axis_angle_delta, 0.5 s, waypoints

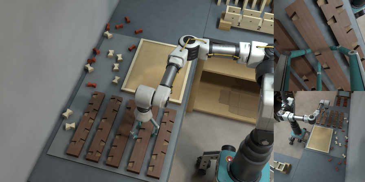R 581 180 821, 0 0 -100, -49 87 0, 63, tips 0 -34 198, 42 24 200, -28 15 198. Base. Camera 393 1073 2259, 15 -61 -78, -96 -27 2

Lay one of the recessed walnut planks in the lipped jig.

position: 0.1 -0.5 5.7; rotation: -0.05 0.13 -0.99 2.5; gripper: 4.4; thumb: 0.0 0.9 -0.1; index: -2.4 -1.4 -0.4; middle: 1.2 -0.4 -0.3
base: 0.0 0.0 0.0
